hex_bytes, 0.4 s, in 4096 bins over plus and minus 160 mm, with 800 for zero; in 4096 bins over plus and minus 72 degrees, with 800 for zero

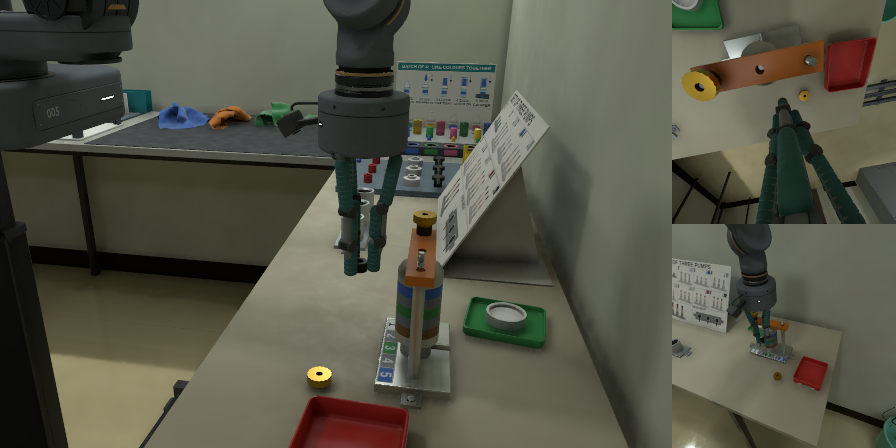R 31 285 627, 0 100 0, 37 0 -93, 19. Base. Camera 429, 0 36 93, 100 -1 0

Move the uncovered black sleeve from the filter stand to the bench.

647581B6C7FE7F5CA8E74800800800
